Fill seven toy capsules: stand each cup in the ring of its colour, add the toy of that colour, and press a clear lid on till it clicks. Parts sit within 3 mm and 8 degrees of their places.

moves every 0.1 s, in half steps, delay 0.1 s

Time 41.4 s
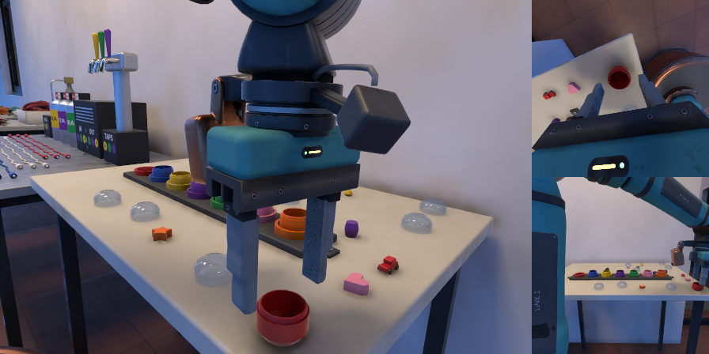C513 R506535310500600501420501440062

R500524500
R500534500
R500532500
R498520499
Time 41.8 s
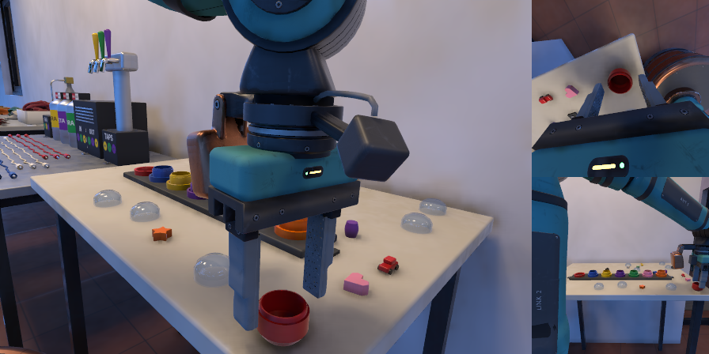C513 R506540310500600501420501440062

R498508499500500500478
hold
R497500501
hold
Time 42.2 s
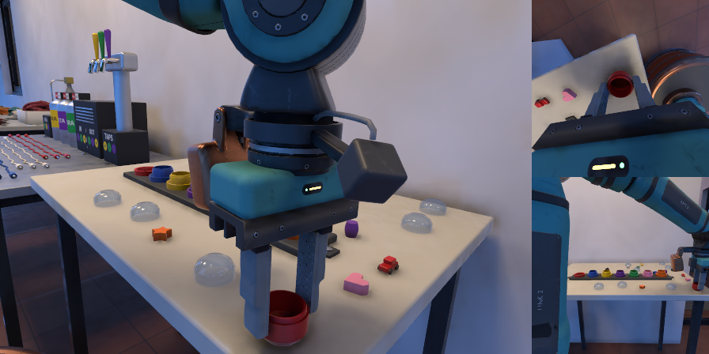C513 R506541310500600500420500440042

R497496501
R497484501500500500497
R495464504
R484438523498496499500
R471422548498492499500
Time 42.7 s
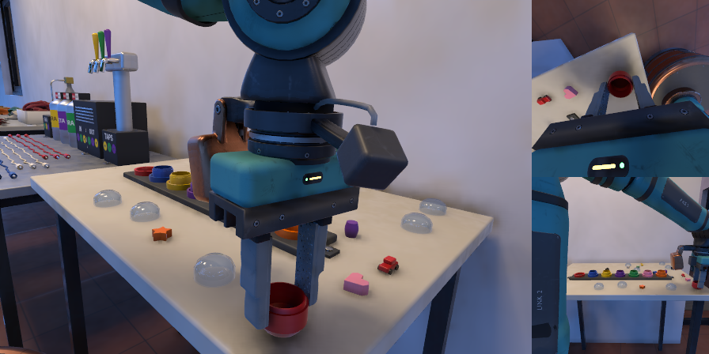C513 R506537311500600500420500439042

R451432578500490500500
R439456599500490500500
R432480613500490500500
R429490621500490500500
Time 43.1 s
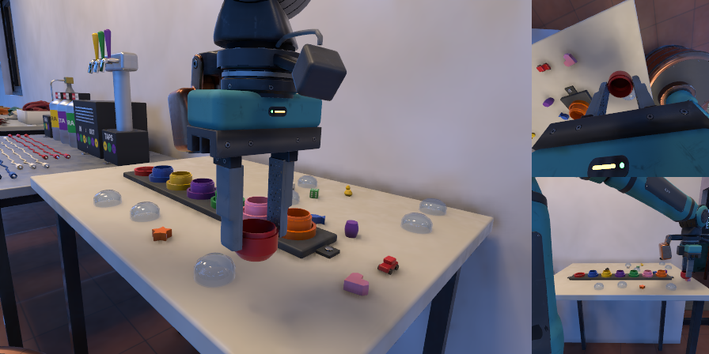C513 R498528323500600500424500436042

R426496621502488501500
R426498621502488501500
R426498621503488499500
R426498621503490499500
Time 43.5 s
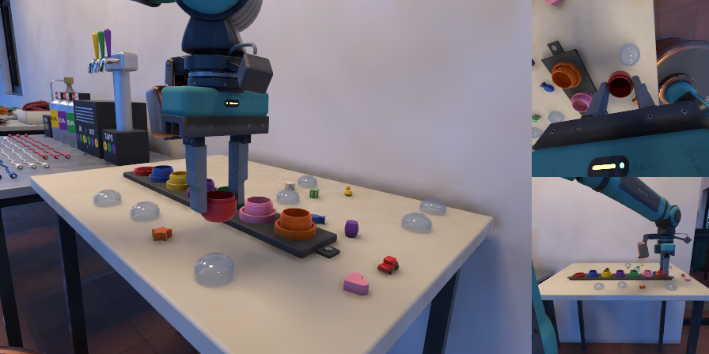C513 R485528346500600499428500430042

R426498621502490501500
R426498621502490501500
R426500621502488501500
R426498621503488499500
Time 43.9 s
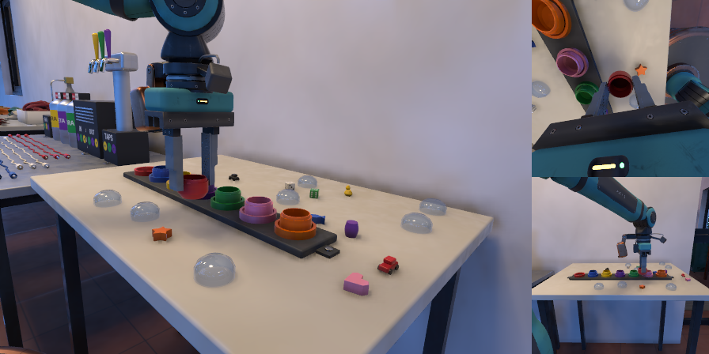C513 R473528366500600499433500426042

R426500621502488501500
R428498623502490501500
R428500623502490501500
R428498623503490499500
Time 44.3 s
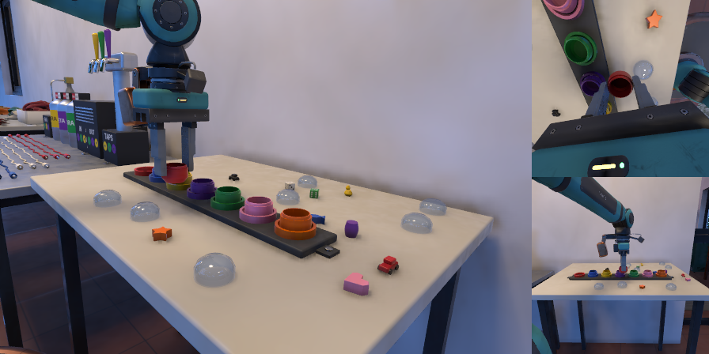C513 R461528387500600499438499422042

R428498623503488499500
R428498623502488501500
R428498623502488501500
R428498623502490501500
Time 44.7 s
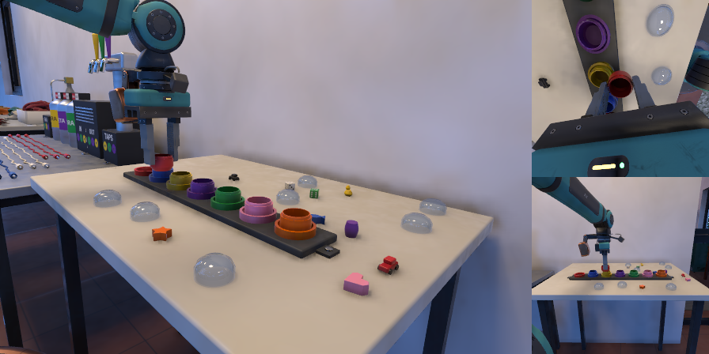C513 R451528405501600499442500418042

R428498623502490501500
R429502621502490501500
R434510613502490501500
R443522596502490501500
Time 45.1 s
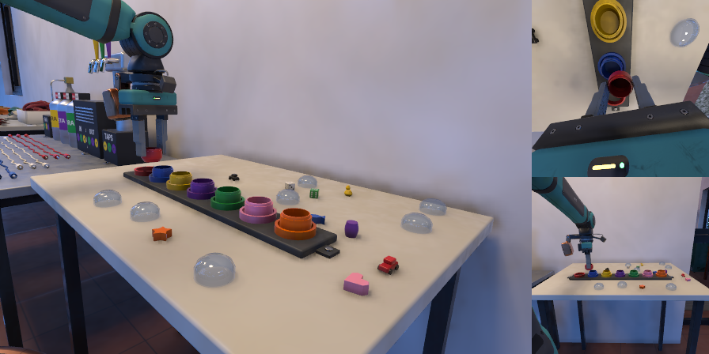C513 R439528425501600499447499415042

R460538567
R477550538502494501500
R490546515
R497534505
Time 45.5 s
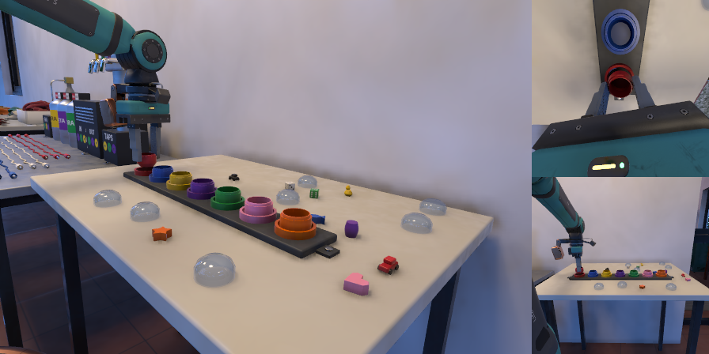C513 R433535436500600499451499413042

hold
R500508500
hold
hold
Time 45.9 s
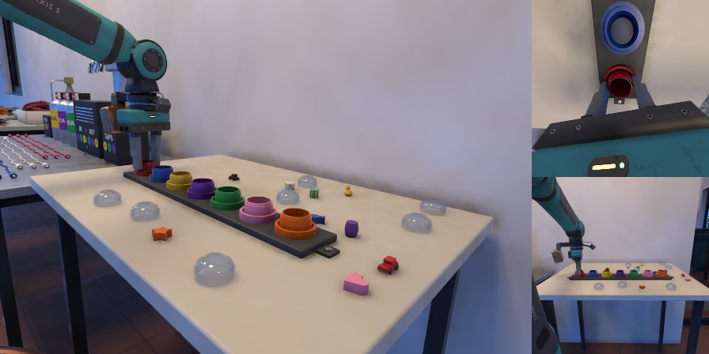C513 R432538436500600500451500413042

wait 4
R501500498
hold
hold
R499498497500500500520
hold
hold
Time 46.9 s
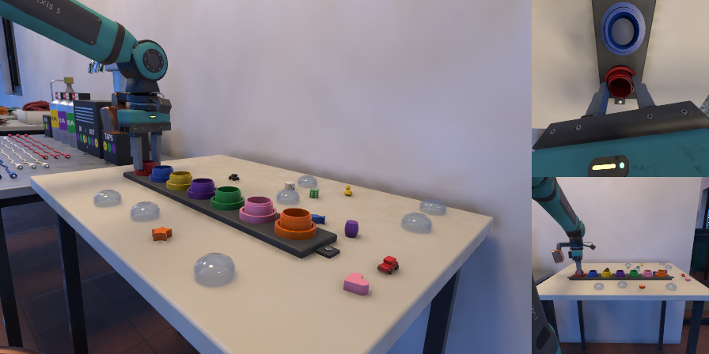C513 R433538436500600500451500413045

hold
R498490499
R498476499
R516462494501498498480
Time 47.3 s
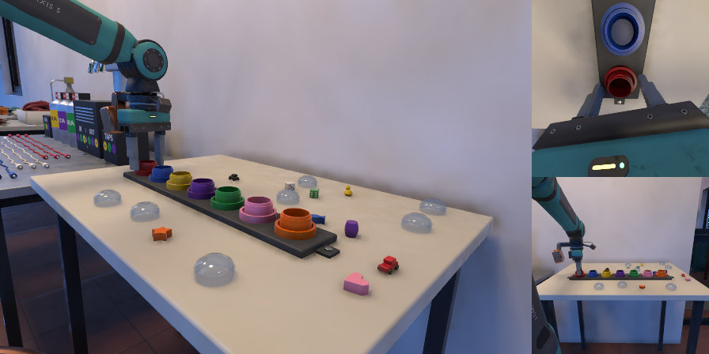C513 R433537436500600500451500413062

R552458484501496498500
R587464474500492500500
R613478467500490500500
R625490463500488500500
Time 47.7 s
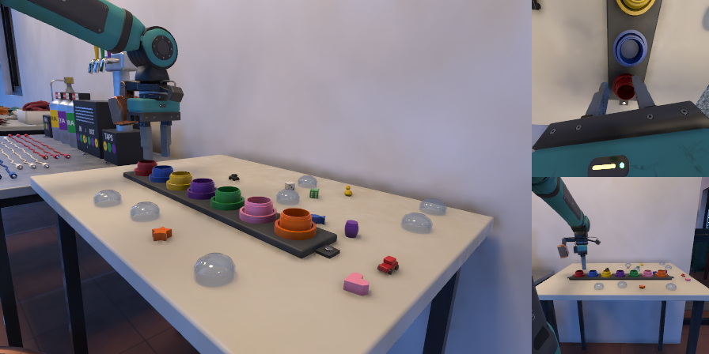C513 R444531433500600500454500411042

R631496462500490500500
R632498461500490500500
R632498461498490499500
R633498459499488497500
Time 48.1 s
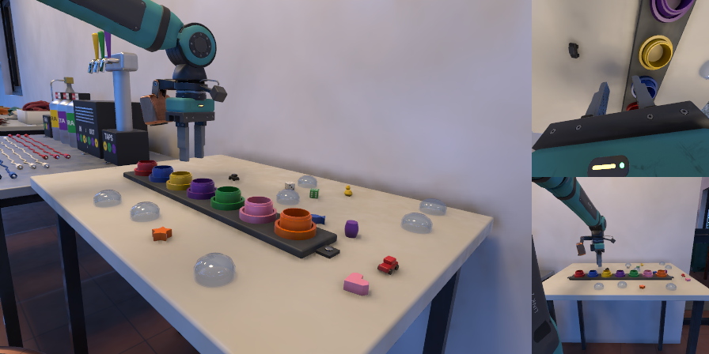C513 R463531428499600501459500409042

R635498460499488497500
R634500462499488497500
R634498462498490499500
R632498461498490499500
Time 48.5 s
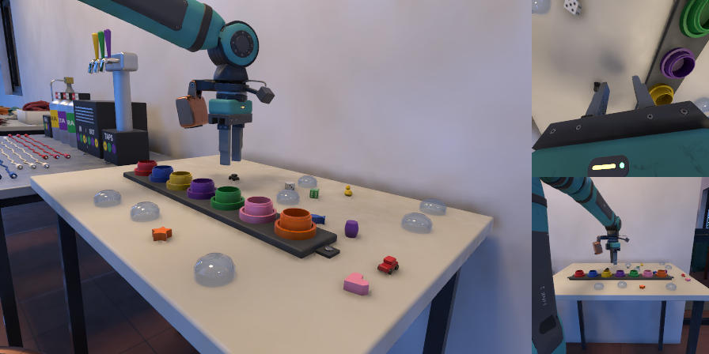C513 R486531421500600500465500406042

R632498461498490499500
R631498462499488497500
R631498462499488497500
R621504466501490498500
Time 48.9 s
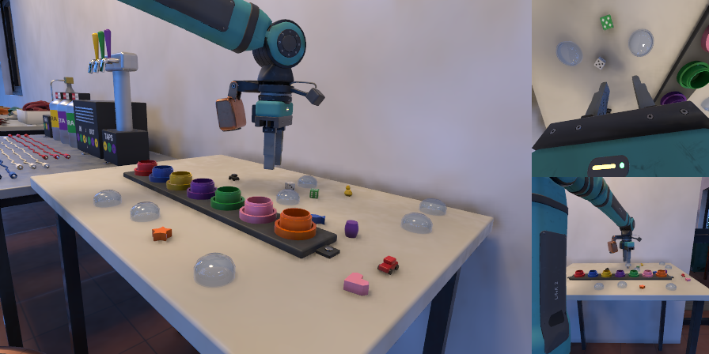C513 R511531414500600500472500404042

R607514470500490500500
R578522477
R543526486
R517522492499498497500
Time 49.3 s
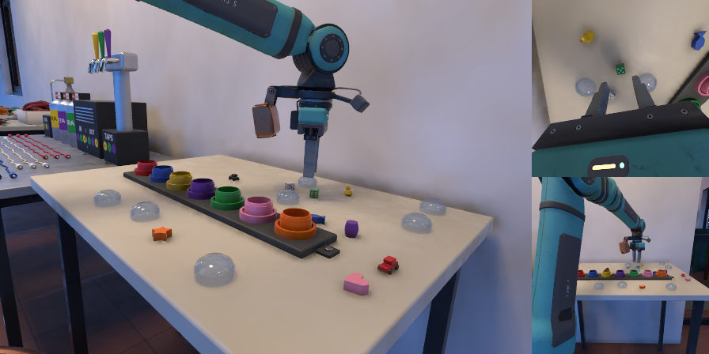C513 R526534410499600500477500403042

hold
hold
hold
hold
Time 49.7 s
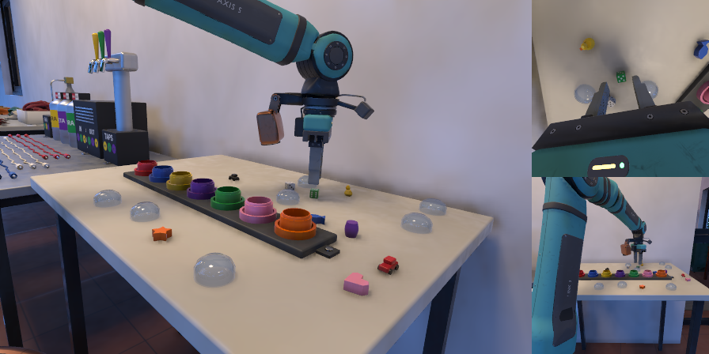C513 R527536410500600500477500403042

hold
hold
hold
R494496501
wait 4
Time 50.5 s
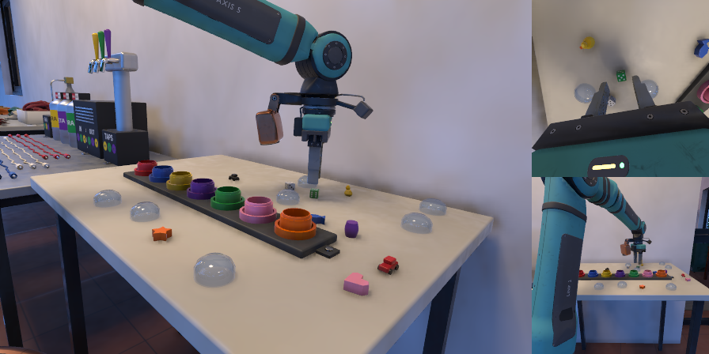C513 R526536410500600500477500403042

R501508496500504500500
R502518494500506500500
R502524494500508500500
R499522497
R498514499
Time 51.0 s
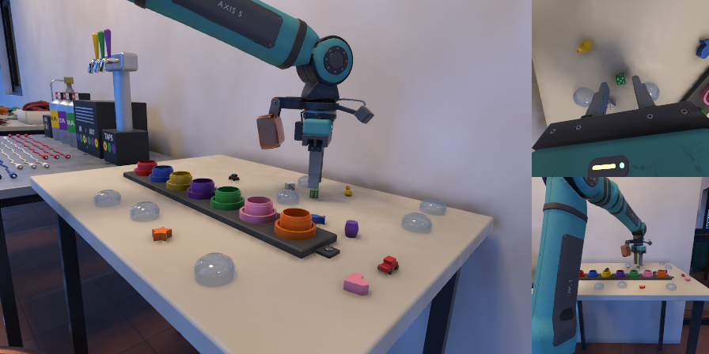C513 R527539409500600500474500403042

R498506499500502500473
hold
R498500499
hold
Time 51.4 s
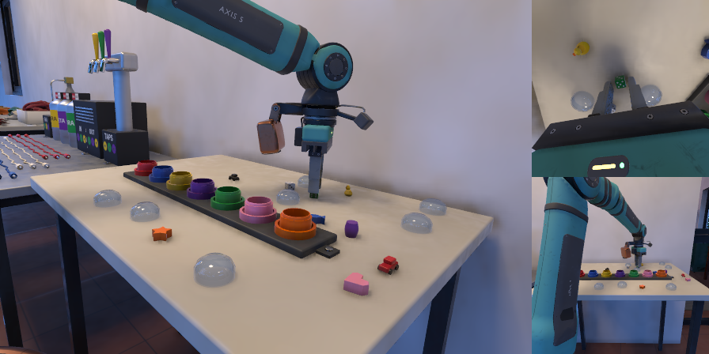C513 R527541409500600500473500404016

R497496501500500500497
R497484501
R494468498
R479440488
R459424475
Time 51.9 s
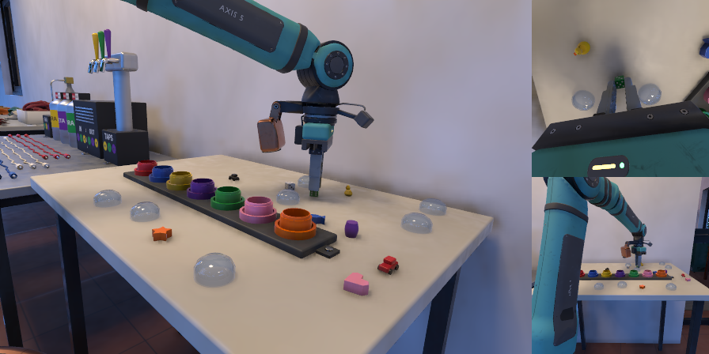C513 R527539409500600500473500404016

R429430455
R407452441
R393474433
R388488430
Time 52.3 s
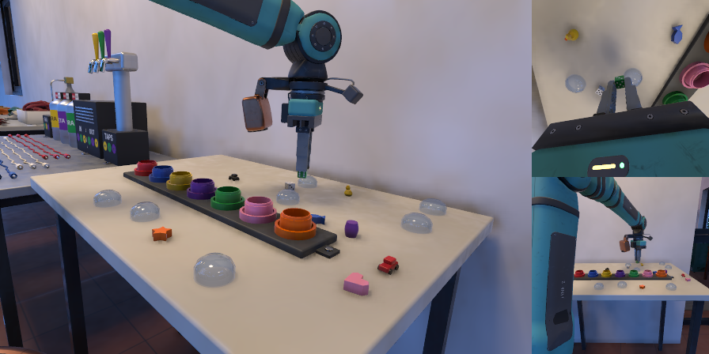C513 R515528402500600500473500404016

R386496429
R388498430
R396500436
R408506443
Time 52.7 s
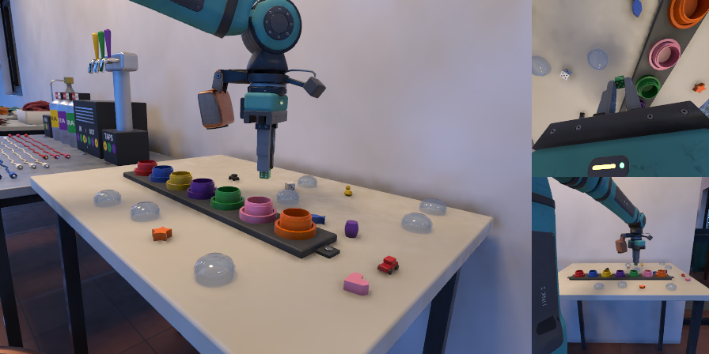C513 R497528390500600500473500404016

R433520460
R457532474
R480534487
R492526494
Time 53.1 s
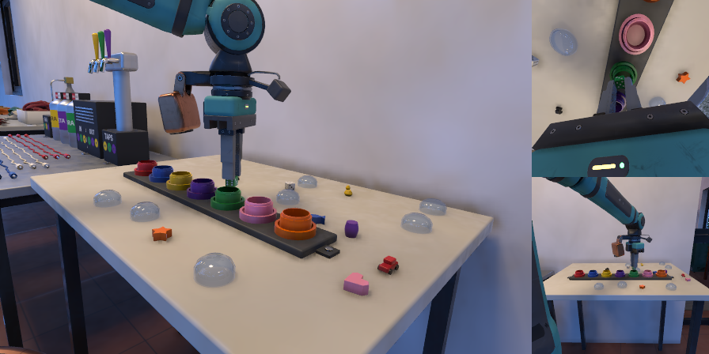C513 R487531384500600500473500404016

R497514498
hold
hold
R497498501501500498526
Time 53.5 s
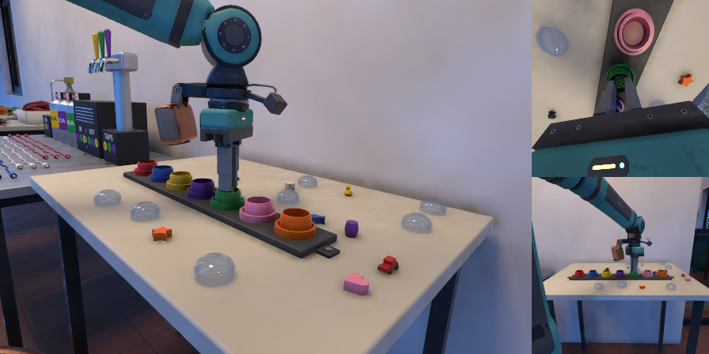C513 R486535383500600500473500404016

hold
hold
R498496499
hold
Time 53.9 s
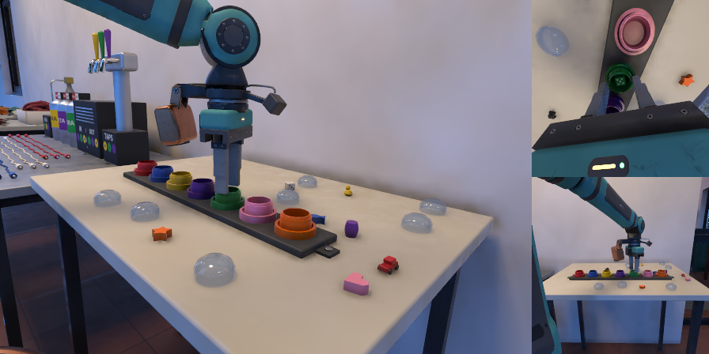C513 R486535383500600500473500404042

hold
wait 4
R504488498
R513478494500498500500
R542474487
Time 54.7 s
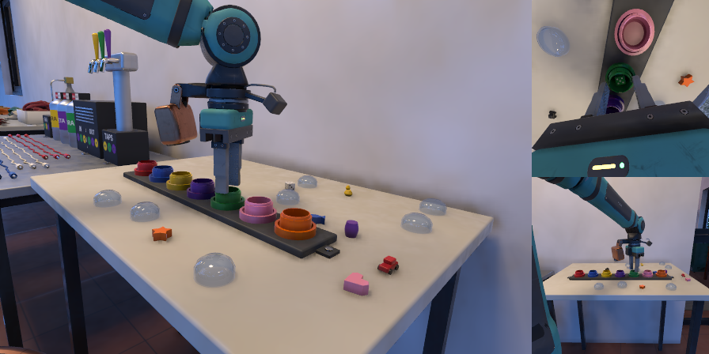C513 R486534383500600500473500404042

R574480480
R602488474500498500500
R615494468500496500500
R619496466
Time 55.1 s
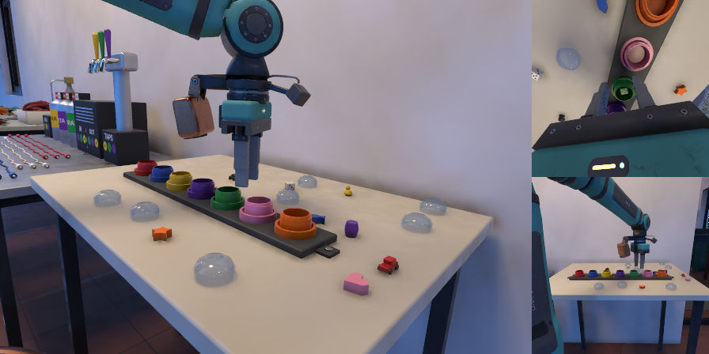C513 R497531381500600501474501404042

R616500467498496499500
R598510472
R578522477
R548526486
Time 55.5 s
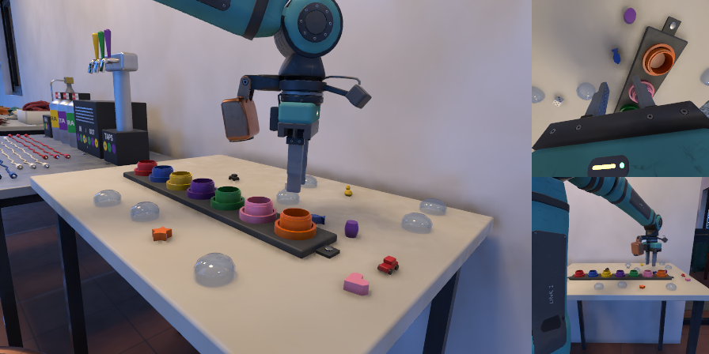C513 R518532375500600500476500403042

R522526493
hold
R498506499
hold
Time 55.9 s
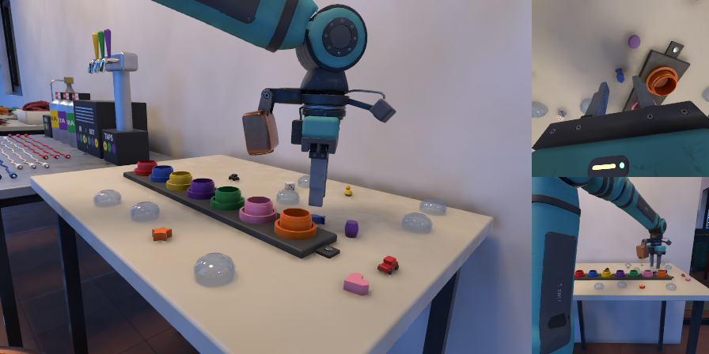C513 R522536374500600500476500403042

hold
hold
hold
R498512499500500500489
R500524500500502500500
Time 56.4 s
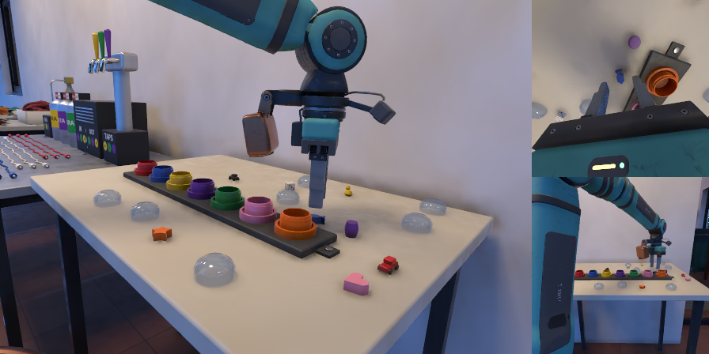C513 R523536374500600500476500403040

R500534500
R497530501
R497518501500502500500
R497508501500502500480
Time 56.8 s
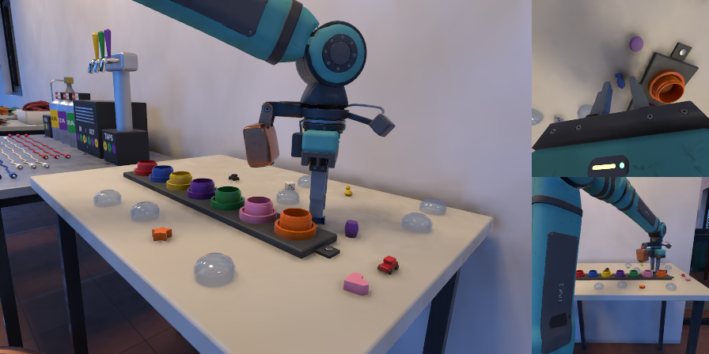C513 R523541374500600500475500403031

hold
R498500499
hold
R498498499501500498497
R496484499
R492466502
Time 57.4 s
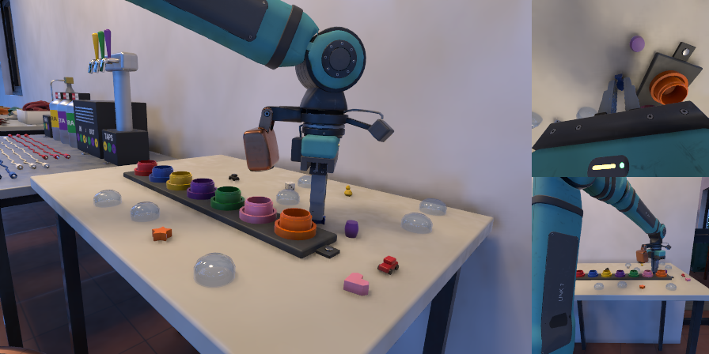C513 R523542374500600500474500403013

R474438514500500500500
R451422530
R422430549
R397452564
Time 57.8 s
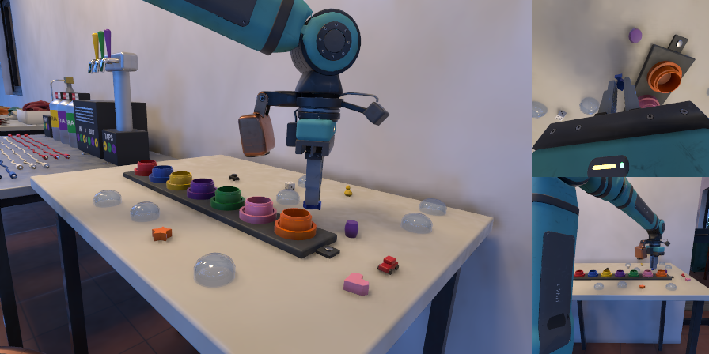C513 R520535376500600500474500403013

R385478572
R378492575
R378496575
R378498575
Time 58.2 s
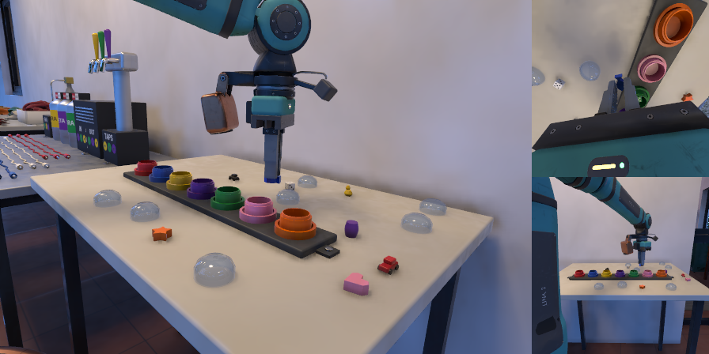C513 R500529389501600500474500403013

R378498575
R377498576
R377498576
R377498576
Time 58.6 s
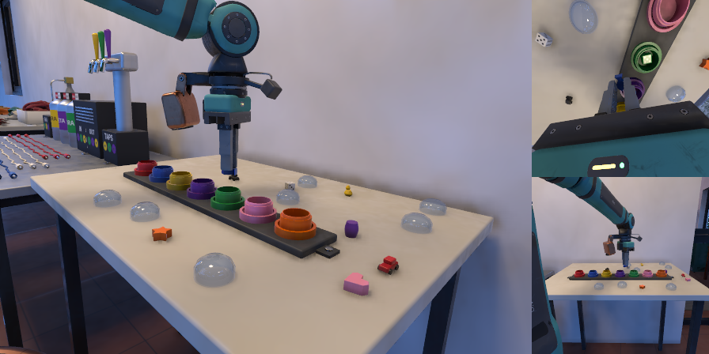C513 R482529400501600500474500403013

R380498576
R381500574
R386500570
R397502564
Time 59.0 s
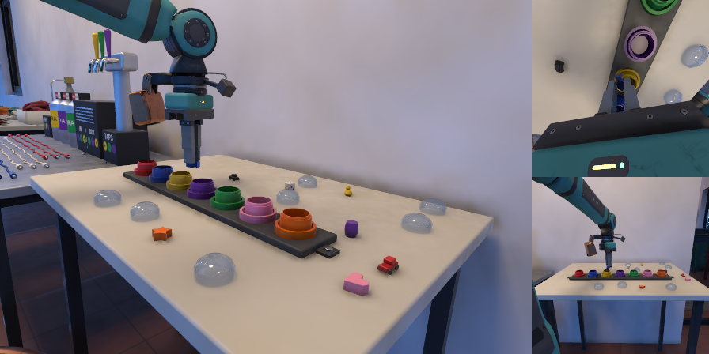C513 R462529412501600499474500403013

R418512551
R442524536
R468530519
R484526509
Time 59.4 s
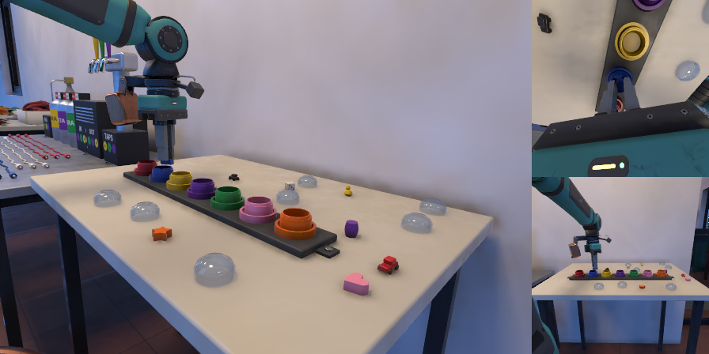C513 R447532422501600500474500403013

R494516501
hold
R498500499
R498498499500500500529
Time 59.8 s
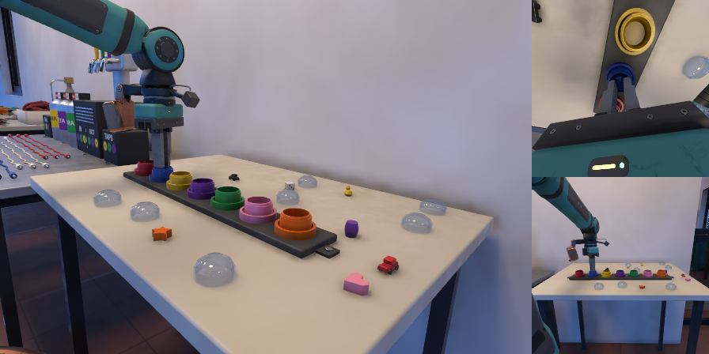C513 R446535423500600500474500403013

hold
hold
hold
hold
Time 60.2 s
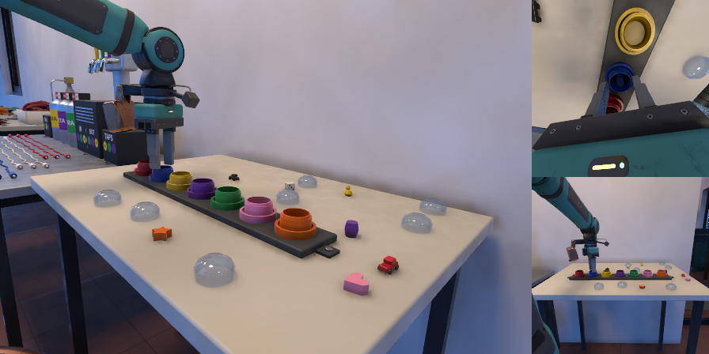C513 R446535423500600500474500403042

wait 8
R501500498
hold
hold
R498498499
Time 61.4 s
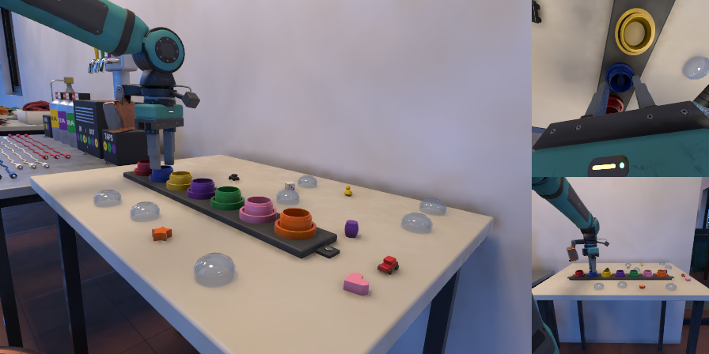C513 R446535423500600500474500403042

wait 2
R507486497500502500500
R519476496500506500500
R554474495500512500500
R588480494500520500500
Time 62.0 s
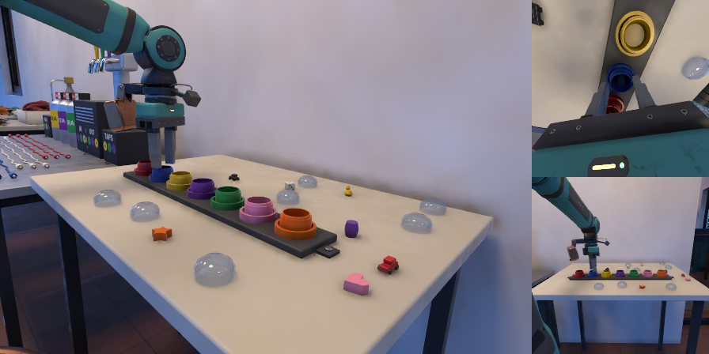C513 R448533423500600500473500404042

R618490492500524500500
R630494488500528500500
R635496489501528498500
R636498487501528498500
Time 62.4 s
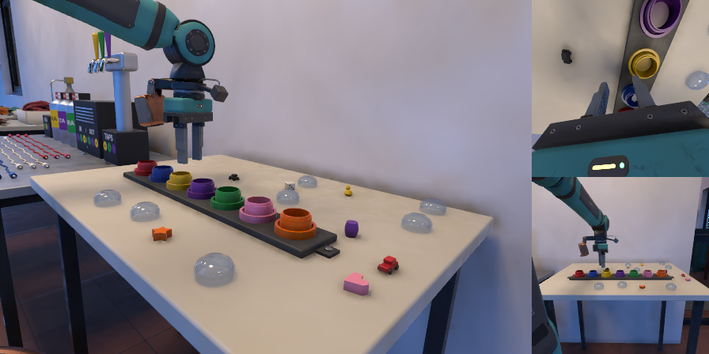C513 R467531421499600500460500408042

R635498489499528497500
R635498489498528499500
R635498489498528499500
R635498489499528497500
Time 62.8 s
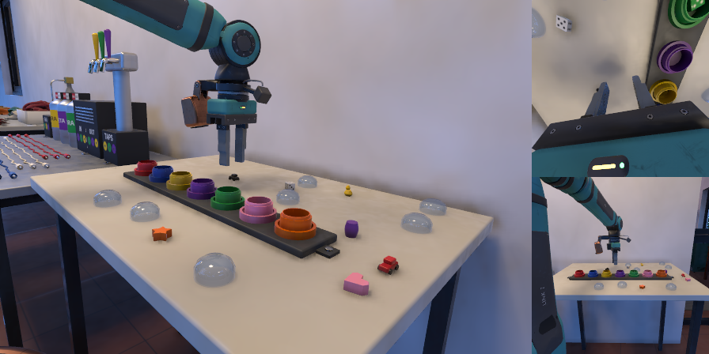C513 R487531420500600500447500415042

R635498489501528498500
R635498489501528498500
R635498489500528500500
R634498491498528499500
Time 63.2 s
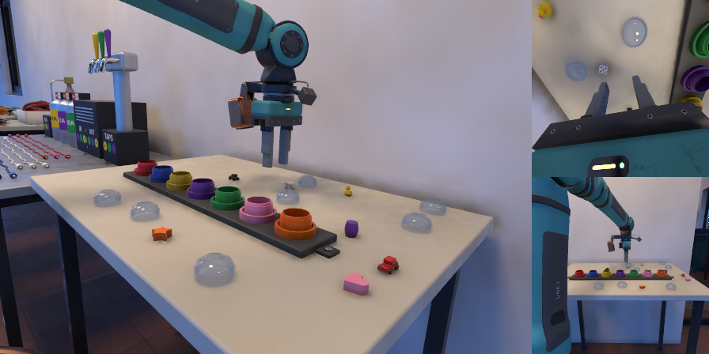C513 R513531418499600501432500426042

R634498491499528497500
R631498491499528497500
R615508490499526497500
R595518491500522500500
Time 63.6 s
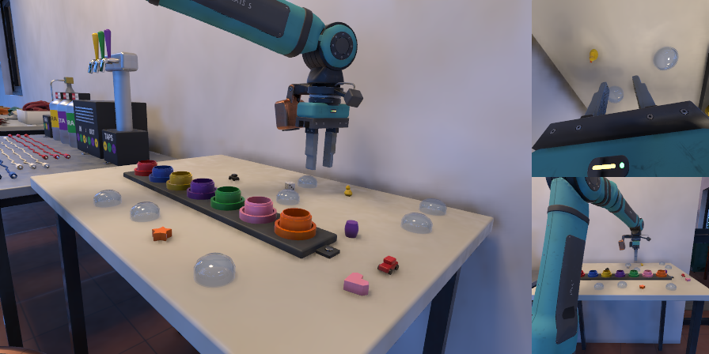C513 R533531417500600500422500437042

R561524495
R531524497
R508518498499502497500
hold
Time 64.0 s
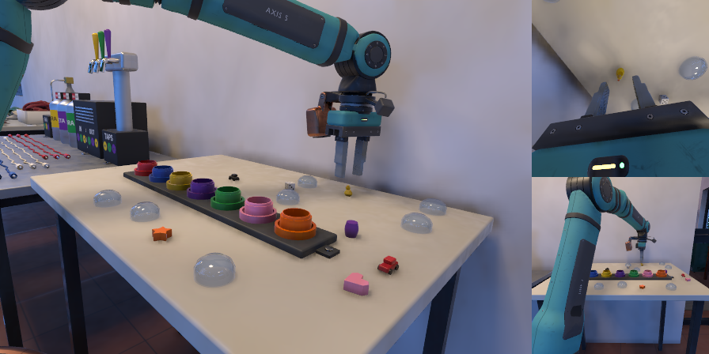C513 R546535416499600500417499445042

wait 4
R497496501
hold
R494496501
R496496499
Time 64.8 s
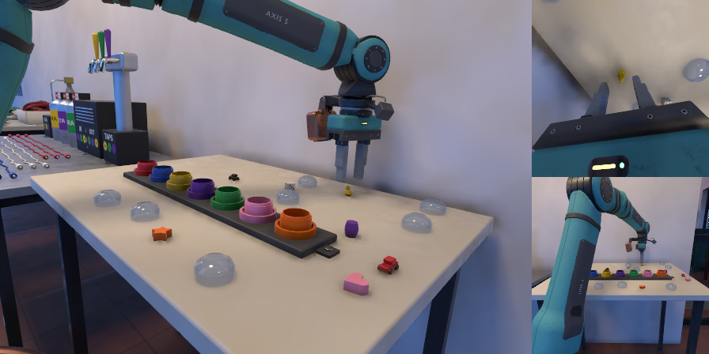C513 R546536416500600500416500445042

hold
hold
R497508501500496500485
R496520499500494500500
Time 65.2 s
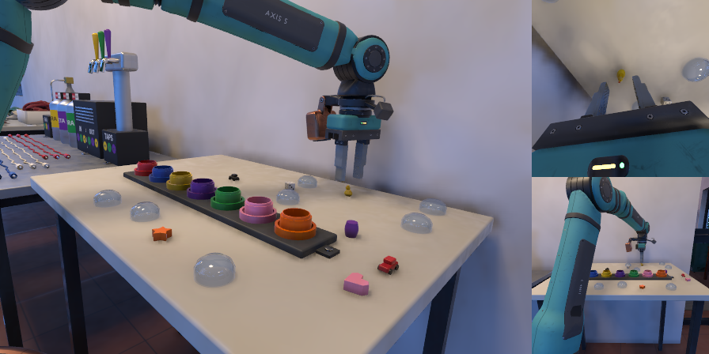C513 R546536416500600500417500445036

R496526499500494500500
R496524499
R498514499
R497506501500498500481
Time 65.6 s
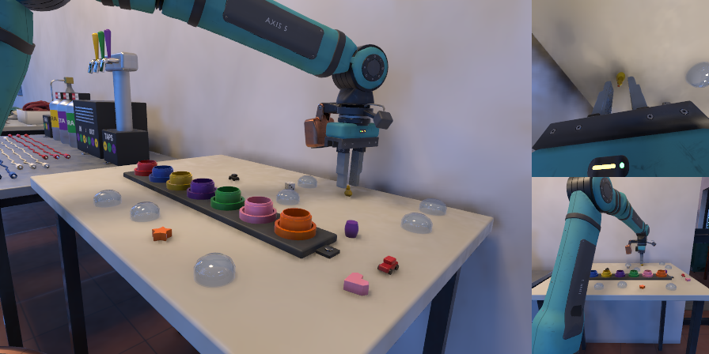C513 R545541416500600500418500443027

R498502499
hold
hold
R497498501500500500497
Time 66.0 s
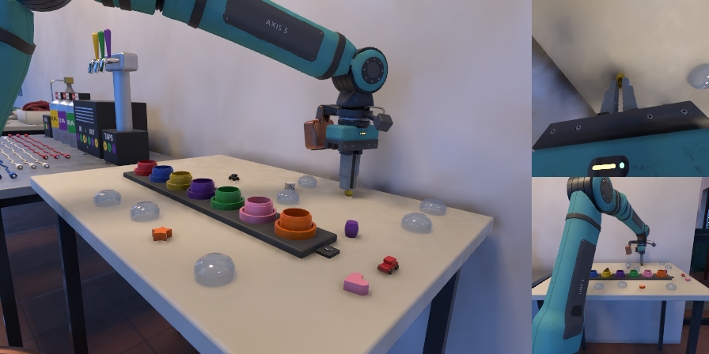C513 R545541416500600500419500442009

R496484499
R488466499
R461444498
R426434496
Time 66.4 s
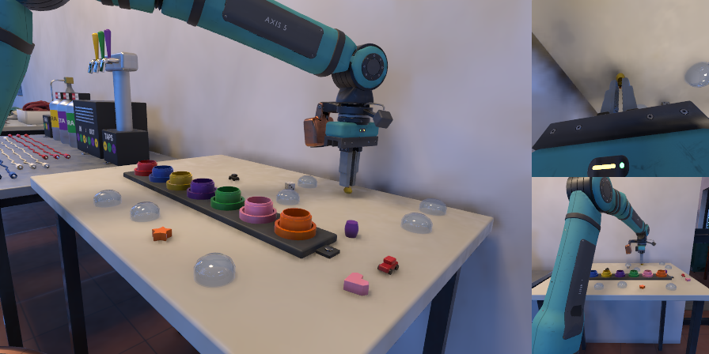C513 R544537416500600500419500442008

R391446494
R369468492
R359488492
R354496492
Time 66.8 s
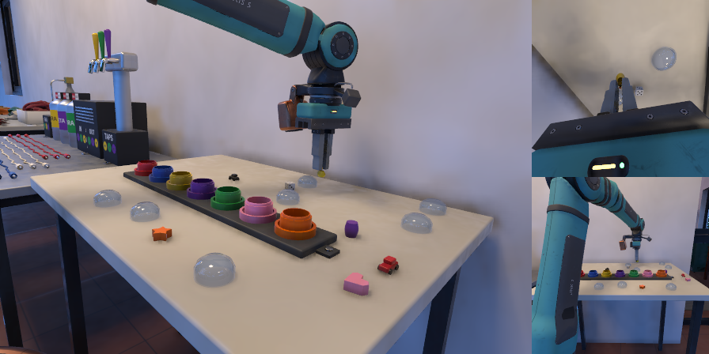C513 R527531415500600500418500442008

R356498493
R360502490
R375514493
R395528495
